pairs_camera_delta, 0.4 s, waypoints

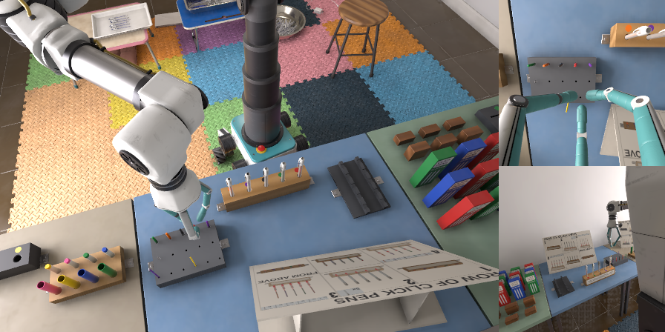R -118 122 668, 5 52 85, 97 17 -16, 15, tips 0 -14 200, 12 7 200, -12 7 200. Camera 1556, -4 -54 -84

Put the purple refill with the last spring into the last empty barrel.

position x=-103 y=+81 z=-13 rotation rx=-0.8 ry=-0.4 rz=+0.3 grip=+1 thumb thumb_x=+0 thumb_y=+1 thumb_z=+0 index index_x=+0 index_y=+0 index_z=+0 middle middle_x=+0 middle_y=+0 middle_z=+0
